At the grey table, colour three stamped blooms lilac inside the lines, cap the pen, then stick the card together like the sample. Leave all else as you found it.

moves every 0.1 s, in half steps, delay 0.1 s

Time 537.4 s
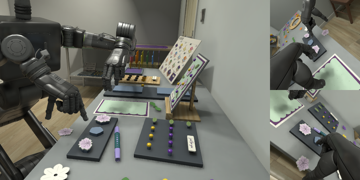C519 R450566382501600500600499498060t515494624i515595627m506543574r490540566l479540559e354531351 L479554427499600496528504596066t515494625i524413625m506413625r490460566l479461559e489530525

R495502502500494496500t500513495
R495502502500492496500t500512489i500494491
R495504504500492496500t501512483i500491485
R496504503501492494500t501506490i501490483
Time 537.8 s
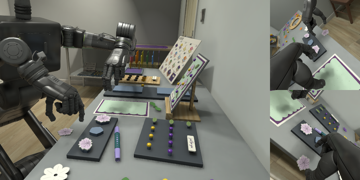C519 R450567382503600500600497503040t515510617i515585622m506543574r490540566l479540559e352532350 L479554427499600496528504596066t515494625i524413625m506413625r490460566l479461559e489530525

R495504502500492496500t500504492i500498492
R495504502500492496500t499500499i500500498
R495504504500492496500t500505498i500498501m500500499r500500499
R495504504501492494500t500501499i500498497m501500500r500499500
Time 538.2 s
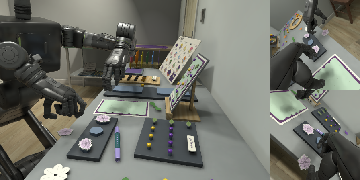C519 R449568382507600501599493508032t516515608i516580610m506543574r490540566l479540559e349532351 L479554427499600496528504596066t515494625i524413625m506413625r490460566l479461559e489530525

R495502502501492494500t500503499i500497499r500500499
R495504502500492496500t500506499i500494498m500500497r500500497l500500498
R495504502500492496500t500499500i500500499m500500501r500500501l500499500
R494504503500492496500r500500501
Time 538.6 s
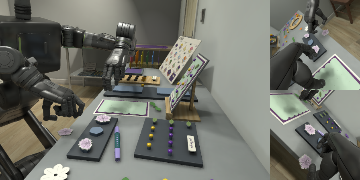C519 R449570382510599502598490514024t516520607i516575609m506543572r490540564l479540558e346533351 L479554427499600496528504596066t515494625i524413625m506413625r490460566l479461559e489530525

R495504502500492496500
R496504503500492496500
R496504503501492494500
R495504504501492494500
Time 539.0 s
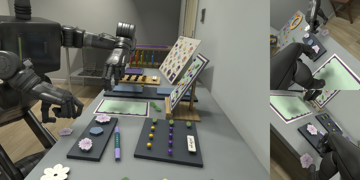C519 R448571382513599503597486520029t516516607i516577608m506543575r490540566l478539559e344533351 L479554427499600496528504596066t515494625i524413625m506413625r490460566l479461559e489530525

R495504502500492496500
R496502503501492498500
R496502503501496498500
R499500502501498498500
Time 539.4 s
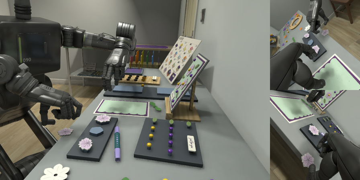C519 R447572383516599504595483525029t516516607i516578608m506543575r490540566l478539559e342534351 L479554427499600496528504596066t515494625i524413625m506413625r490460566l479461559e489530525

hold
R499498502
hold
hold
R500506496
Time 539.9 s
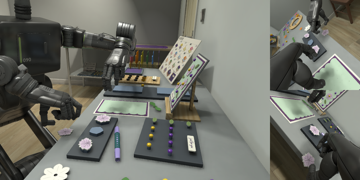C519 R447572383517598505595483525029t516516607i516578608m506543575r490540566l478539559e342534351 L479554427499600496528504596066t515494625i524413625m506413625r490460566l479461559e489530525

R501518489
R500526491
R499526497
R499522502
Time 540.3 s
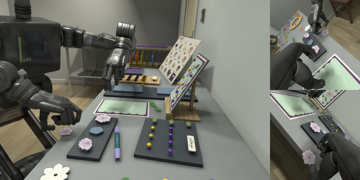C519 R447577381516599505595483525029t516516607i516578608m506543575r490540566l478539559e341535351 L479554427499600496528504596066t515494625i524413625m506413625r490460566l479461559e489530525

R501518503
R501514503
R501510503
R503504504
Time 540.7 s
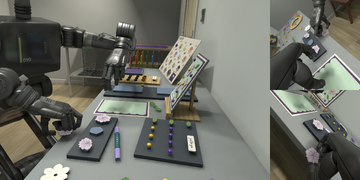C519 R448581381517599505595483525029t516516607i516578608m506543575r490540566l478539559e342537352 L479554427499600496528504596066t515494625i524413625m506413625r490460566l479461559e489530525

R503500504
R503498504
R501498503
hold
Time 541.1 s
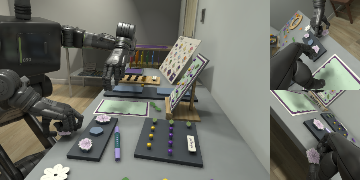C519 R448581381517599505595483525029t516516607i516578608m506543575r490540566l478539559e342537352 L479554427499600496528504596066t515494625i524413625m506413625r490460566l479461559e489530525

hold
R501498503
R504498505
R506498505
R506496505
R507496504
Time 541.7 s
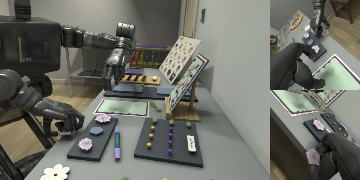C519 R449581382516599505595483525030t516516607i516578608m506543575r490540566l478539559e343538352 L479554427499600496528504596066t515494625i524413625m506413625r490460566l479461559e489530525

R507496504e508496497
hold
hold
hold
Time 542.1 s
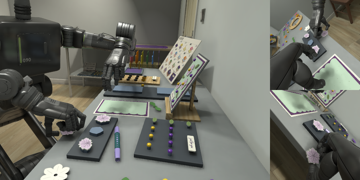C519 R450581382517598505595483525029t516516607i516578608m506543575r490540566l478539559e345537351 L479554427499600496528504596066t515494625i524413625m506413625r490460566l479461559e489530525

hold
hold
hold
R501498503
R503498504
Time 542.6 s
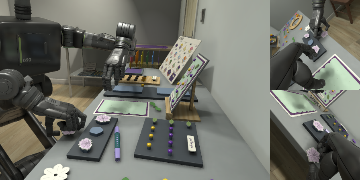C519 R450581382517599505595483525029t516516607i516578608m506543575r490540566l478539559e345537352 L479554427499600496528504596066t515494625i524413625m506413625r490460566l479461559e489530525

R504498505
R504496505
hold
R503496504
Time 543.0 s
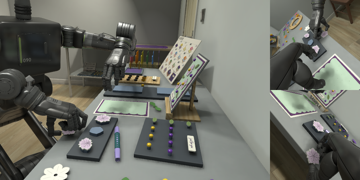C519 R451581382517599505595483525029t516516607i516578608m506543575r490540566l478539559e346537352 L479554427499600496528504596066t515494625i524413625m506413625r490460566l479461559e489530525

R499496502
R497494501
R494488499
R496484500
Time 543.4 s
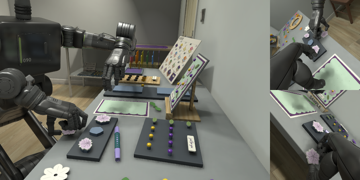C519 R451580382517599505595483525029t516516607i516578608m506543575r490540566l478539559e345537351 L479554427499600496528504596066t515494625i524413625m506413625r490460566l479461559e489530525

R497480501
R499478502
R499484502
hold
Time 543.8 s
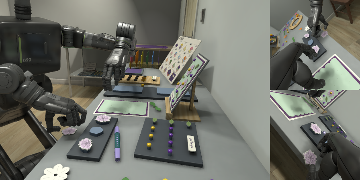C519 R451576382517598505595483525029t516516607i516578608m506543575r490540566l478539559e345536351 L479554427499600496528504596066t515494625i524413625m506413625r490460566l479461559e489530525

hold
R500498504498496499500
R500498504497490501500
R500498504498482504500
R499498502496474507500
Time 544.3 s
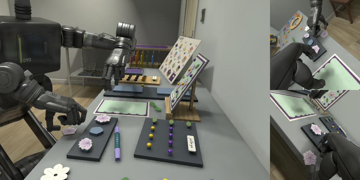C519 R451576382516599504594483530029t516516607i516578608m506543575r490540566l478539559e346536351 L479554427499600496528504596066t515494625i524413625m506413625r490460566l479461559e489530525

R501500503495468506500
R500500504494464508500
R500498504494464508500
R500498504495464509500
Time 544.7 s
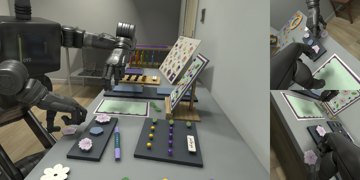C519 R451577383510599504586490551029t516516607i516578608m506543575r490540566l478539559e352536351 L479554427499600496528504596066t515494625i524413625m506413625r490460566l479461559e489530525

R500498504495462509500
R500498504494462508500
R500498504495466506500
R498498504496472507500e532494503
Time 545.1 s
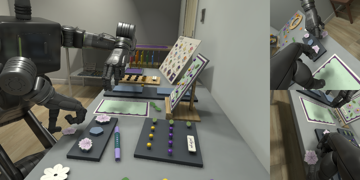C519 R451577383503600502570496572029t516516607i516578608m506543575r490540566l478539559e359536352 L479554427499600496528504596066t515494625i524413625m506413625r490460566l479461559e489530525

R498498504497480505500
R501498503496486503500
hold
R499498502
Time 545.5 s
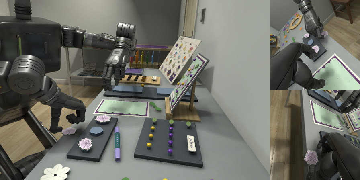C519 R451577384500600500559500580029t516516607i516578608m506543575r490540566l478539559e363535352 L479554427499600496528504596066t515494625i524413625m506413625r490460566l479461559e489530525

hold
R497498501500500500500
hold
hold
hold
